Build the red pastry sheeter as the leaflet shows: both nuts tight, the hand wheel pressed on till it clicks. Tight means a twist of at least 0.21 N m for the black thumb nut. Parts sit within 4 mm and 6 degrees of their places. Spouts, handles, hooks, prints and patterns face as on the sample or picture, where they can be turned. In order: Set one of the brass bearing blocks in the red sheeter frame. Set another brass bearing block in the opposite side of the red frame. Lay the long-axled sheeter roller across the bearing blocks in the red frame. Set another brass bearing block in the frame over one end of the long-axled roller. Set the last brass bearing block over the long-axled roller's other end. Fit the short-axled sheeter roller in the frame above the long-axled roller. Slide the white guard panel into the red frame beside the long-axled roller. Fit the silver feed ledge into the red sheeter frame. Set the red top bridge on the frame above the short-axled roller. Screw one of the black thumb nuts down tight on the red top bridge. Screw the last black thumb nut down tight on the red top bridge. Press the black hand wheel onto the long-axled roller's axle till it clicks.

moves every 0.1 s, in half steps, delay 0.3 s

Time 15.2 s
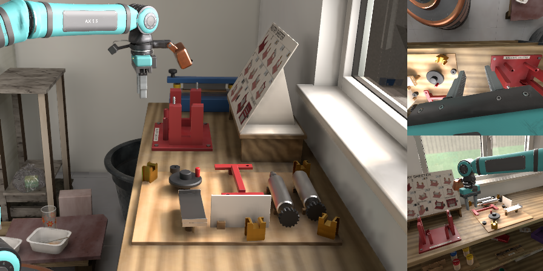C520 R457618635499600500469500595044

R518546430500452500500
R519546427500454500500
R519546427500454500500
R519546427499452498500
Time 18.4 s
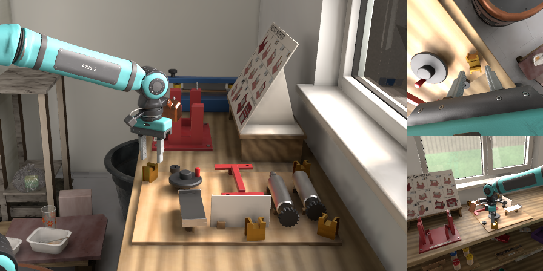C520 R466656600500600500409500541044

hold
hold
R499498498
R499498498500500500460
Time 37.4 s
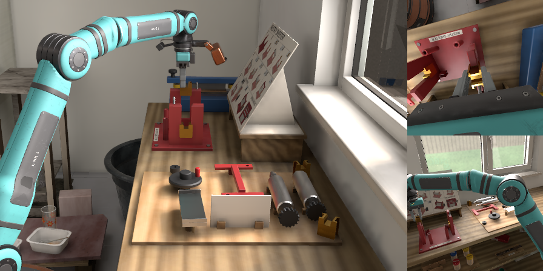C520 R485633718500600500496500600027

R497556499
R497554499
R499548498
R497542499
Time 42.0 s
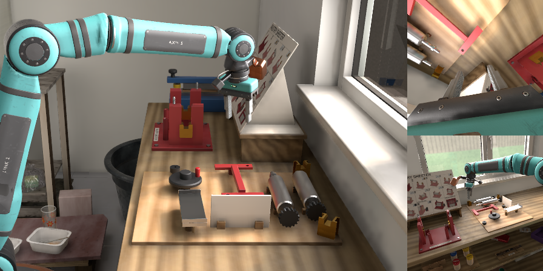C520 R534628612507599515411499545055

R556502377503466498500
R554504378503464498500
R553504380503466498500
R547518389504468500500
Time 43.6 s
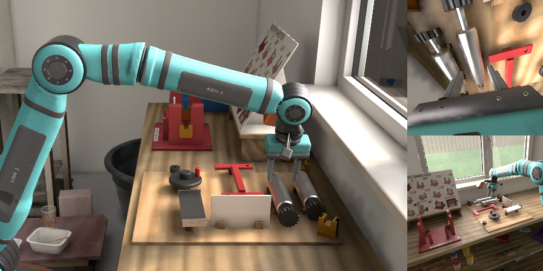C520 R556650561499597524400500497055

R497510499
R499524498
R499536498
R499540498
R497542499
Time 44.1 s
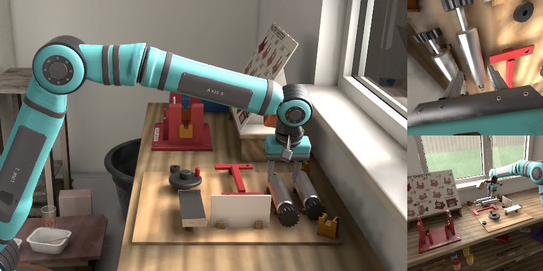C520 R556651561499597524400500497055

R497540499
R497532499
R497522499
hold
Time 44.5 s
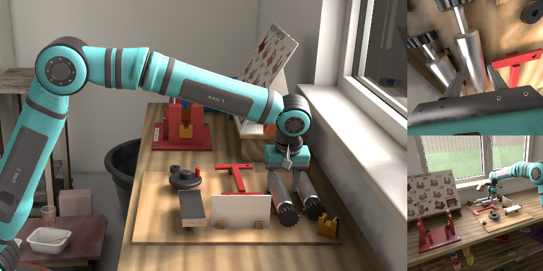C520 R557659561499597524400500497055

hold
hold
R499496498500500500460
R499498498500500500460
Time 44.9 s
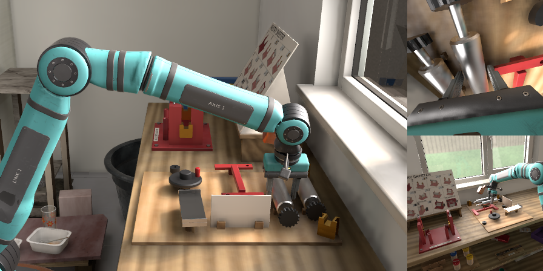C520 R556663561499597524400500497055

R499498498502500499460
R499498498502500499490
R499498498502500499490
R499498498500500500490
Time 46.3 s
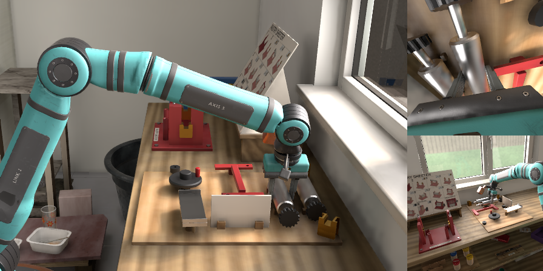C520 R556663561499597524400499497046

R499394498
R498394497
R496400498
R496414498
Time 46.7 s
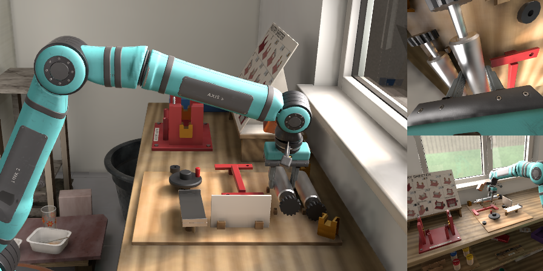C520 R556650561499597524400500497046

R497430499
R497450499
R497466499
hold
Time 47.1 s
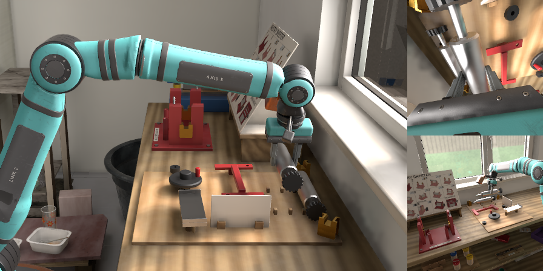C520 R556634561499597524400500497046

R499486498
hold
hold
hold
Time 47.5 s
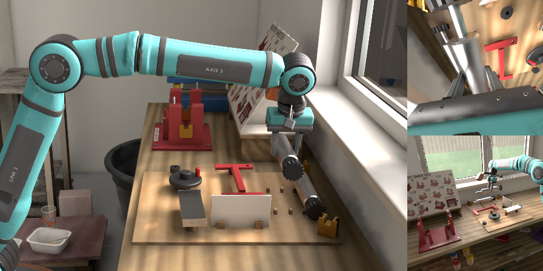C520 R556631561499597524400500497046

R486492508502506499500
R473490521502516499500
R452486541502528499500
R439484557500538500500
R428484566500544500500
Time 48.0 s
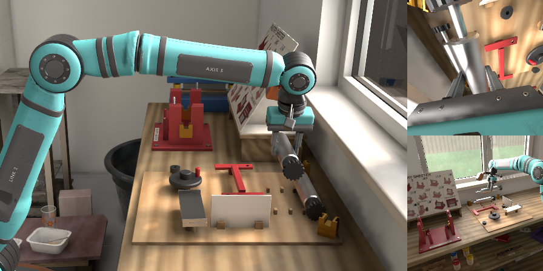C520 R556631562499597524400500499046

R425484569500546500500
R423482569502548499500
R423484569502548499500
R421484570502548499500
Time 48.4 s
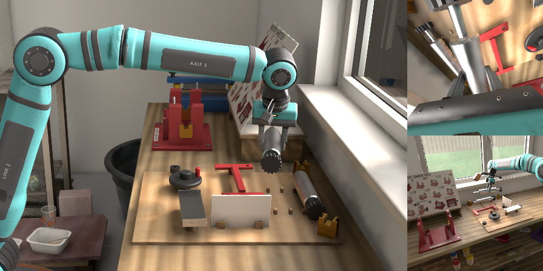C520 R545630573506597523403500525046

R420484573500548500500
R421482570500548500500
R421482570500548500500
R421482570502548499500
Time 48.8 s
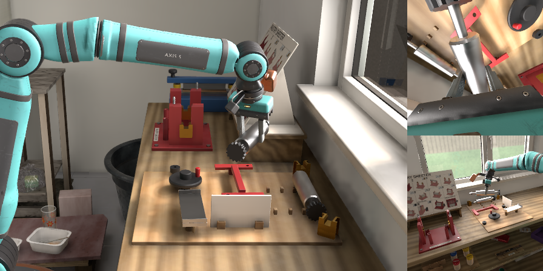C520 R532628585512597521414500552046

R421484570502548499500
R421482570502548499500
R421484570500550500500
R419484571500550500500
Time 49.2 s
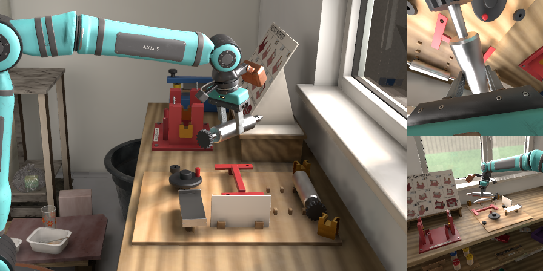C520 R519627598518597516433500574046

R421484570502548499500
R421482570502548499500
R421484570502548499500
R419482571500550500500
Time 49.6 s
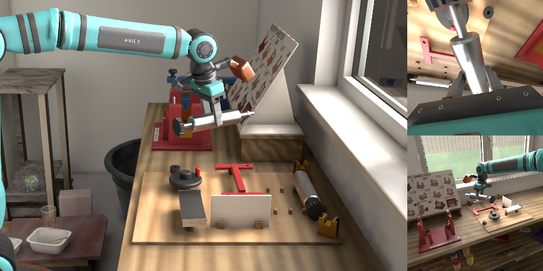C520 R508625609521597511454500589046

R418484569500548500500
R418484569501548502500
R420486568501548502500
R418484569501550502500
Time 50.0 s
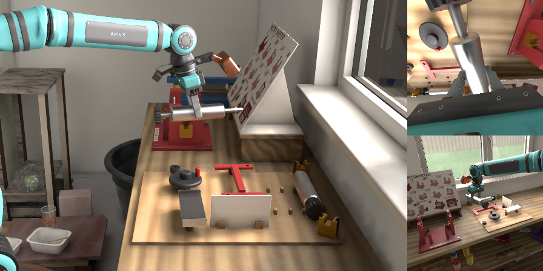C520 R495624621524597504482500598046

R419484571500550500500
R419484571500548500500
R421484570500548500500
R428484570500548500500
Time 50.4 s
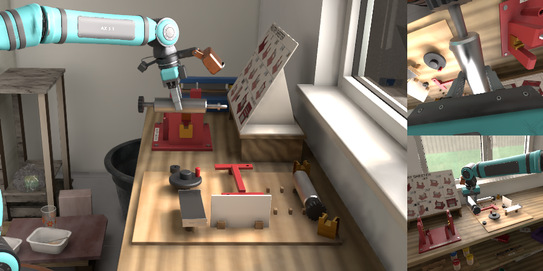C520 R482622633524597497511500599046

R435486570500550500500
R448486572501548502500
R460486572501548502500
R476486571501548502500
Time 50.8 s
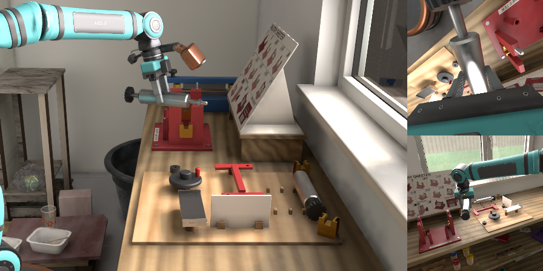C520 R470621645523597491539500592046

R488486573500550500500
R504486575500550500500
R516484575500550500500
R530484575500548500500
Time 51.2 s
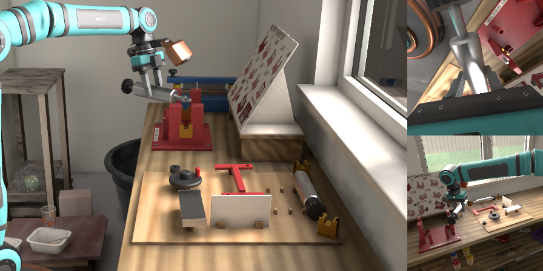C520 R464619658519597485564500577046

R541484574500548500500
R555486574500548500500
R562486574500548500500
R568488576500548500500
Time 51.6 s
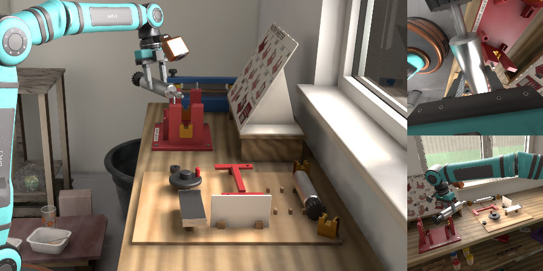C520 R467618670513597480584500555046

R567490574500548500500
R561500568500544500500
R553516559502538499500
R539540544502528499500
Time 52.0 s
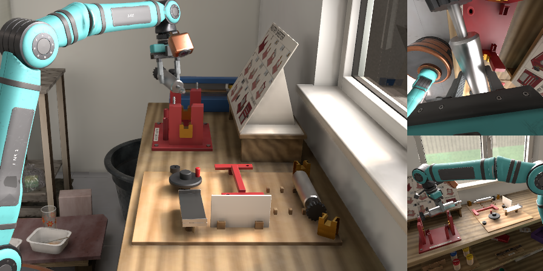C520 R480616685506597476597500525046

R525554529500520500500
R512554516
R504542507
R499522503
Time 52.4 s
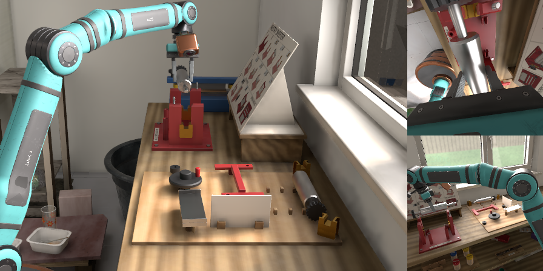C520 R487621693502597476600500507046

hold
R497496499
hold
hold
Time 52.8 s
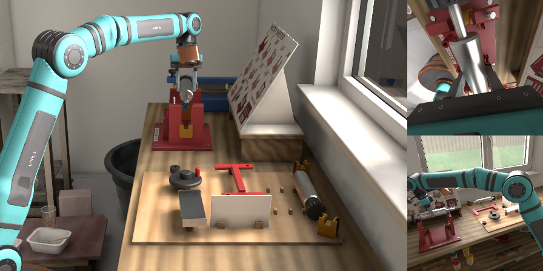C520 R489629694501597476600500504046

hold
R497506499
R497520499500502500500
R497538499
R497546499
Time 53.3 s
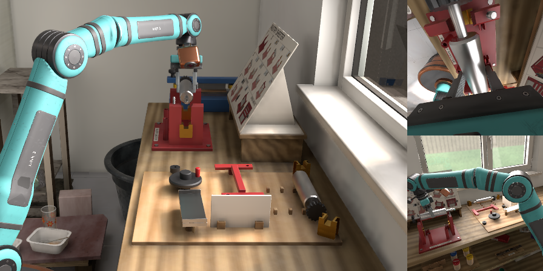C520 R489629694501597476600500504046

R497552499
R497554499
R497552499
R497548499
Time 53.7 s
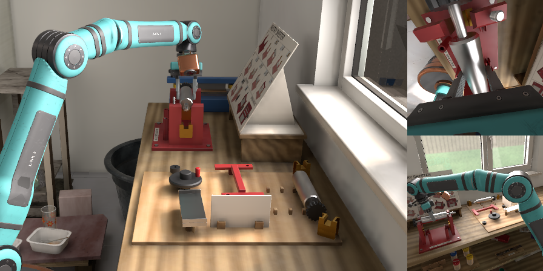C520 R489638694501597476600500503046

R497538499
R497526499
R499518498
R499514498
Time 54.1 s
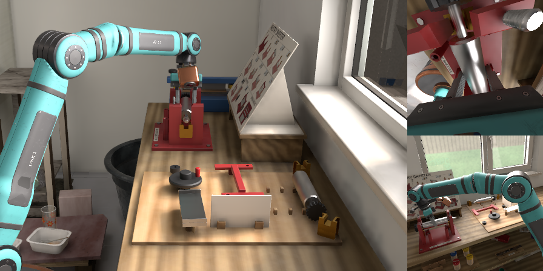C520 R489648694501597476600500503046

R499512498
R497510499
hold
hold
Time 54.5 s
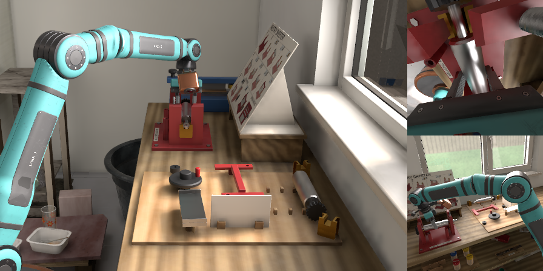C520 R489652694501597476600500503046

R497494499
hold
hold
hold
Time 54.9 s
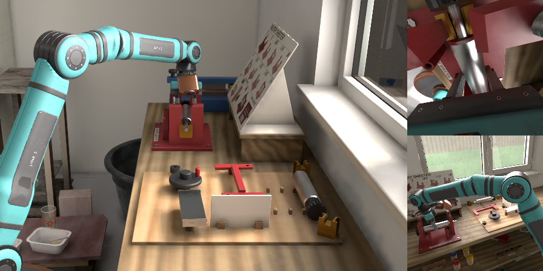C520 R489653694501597476600500503046

R497498499499500498511
R497496499
hold
hold
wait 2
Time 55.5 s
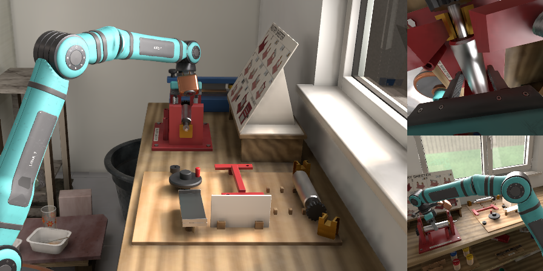C520 R489653694501597476600500503057

hold
R499478498
R499454498
R496424498
R496404498
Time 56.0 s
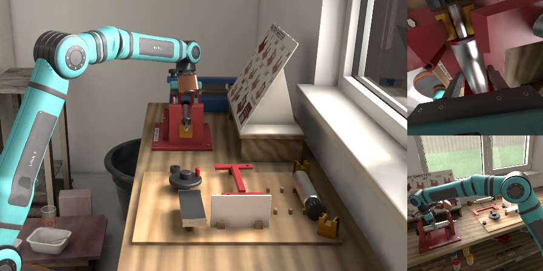C520 R489651694501597475600500503057

R496392498
R498388497
R500396488498496501500
R502410477497492499500
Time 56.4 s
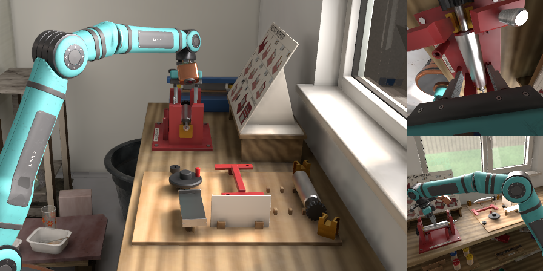C520 R489638694501597476600500503057

R505432455494486499500
R509456431492478498483
R514482404489468497500
R519506382486462497500
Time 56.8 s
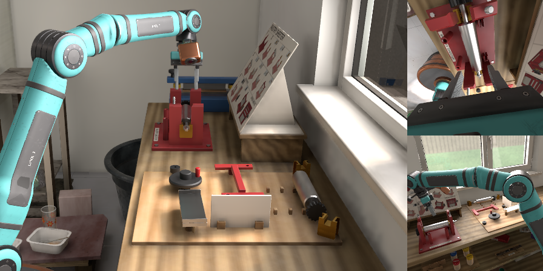C520 R489623691502597474600500507057

R522520371483458496500
R523524366482456494500
R526526367484454493500
R528526370485454491500
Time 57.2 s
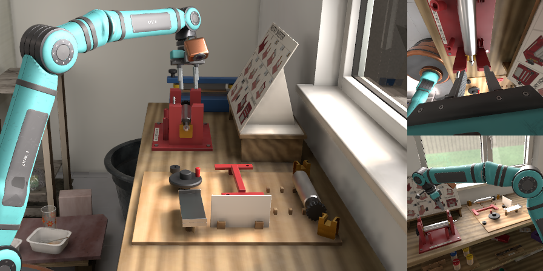C520 R492622673509595469596500527040

R534524376487454490500
R541524383485456488500
R552522390485456488500
R559520398487454487500
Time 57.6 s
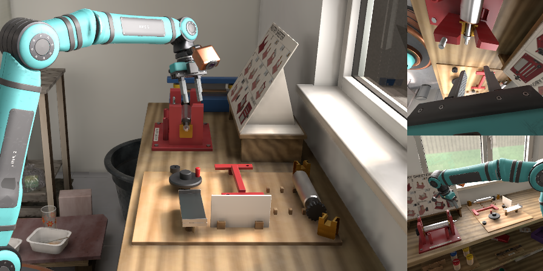C520 R497627651522591465585500552040

R570518408487454487500
R578514417489454486500
R589514427491456485500
R597512433491454485500
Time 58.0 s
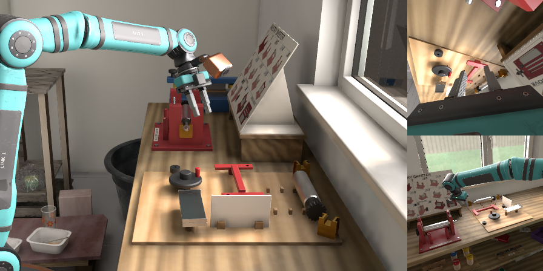C520 R507631634537586465569500573040

R607510441492454484500
R615508450492454484500
R623506460494454483500
R629504465496454482500
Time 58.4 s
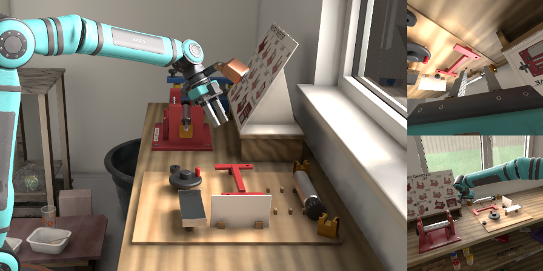C520 R523634622551581472547500588040

R634504469497454480500
R637502470497456480500
R636504473500456481500
R632506475500456481500
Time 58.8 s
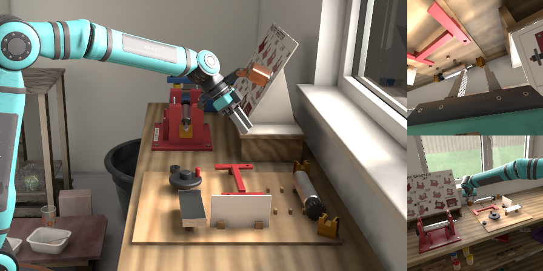C520 R547636614566574487519500598040

R622516477501460483500
R604532478502466485500
R577550483502474487500
R552562489502482492500
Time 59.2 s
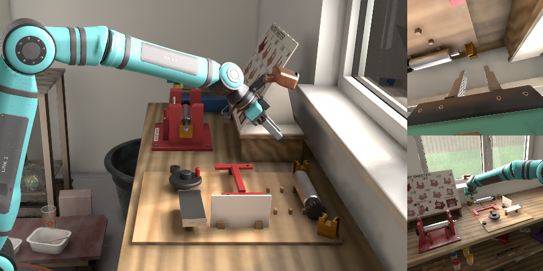C520 R566637610573569502497500600040

R527558495501490494500
R512546497
R502526499
hold
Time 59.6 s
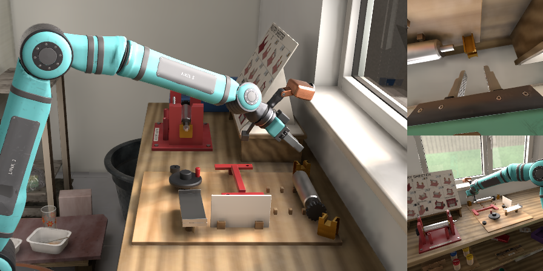C520 R577647608575565512485500599040

hold
hold
R497508499
R497518499
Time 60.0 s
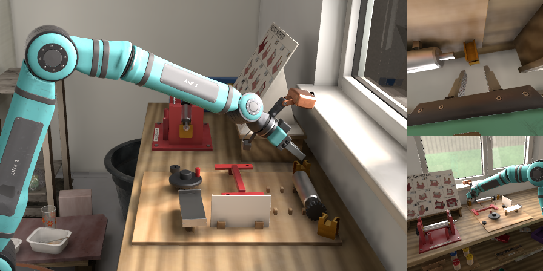C520 R577651608576564512484500599040

R497530499
R499534498
R497534499
R497532499
R497524499
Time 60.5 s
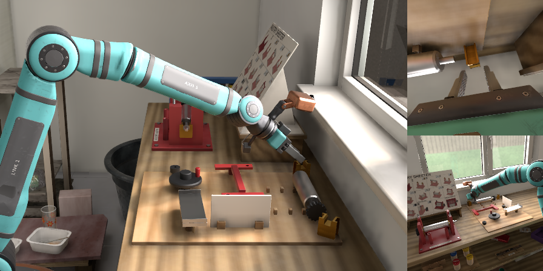C520 R577655608576564512484500599040

R497516499
R499508498
hold
hold
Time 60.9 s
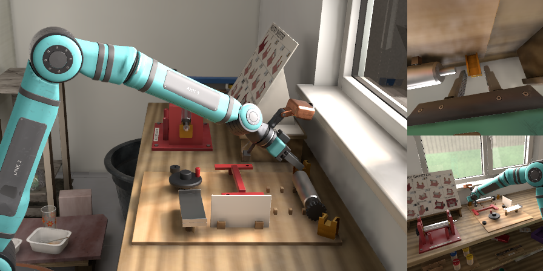C520 R577660608576564512484500599040

R497498499500500500460
hold
hold
hold
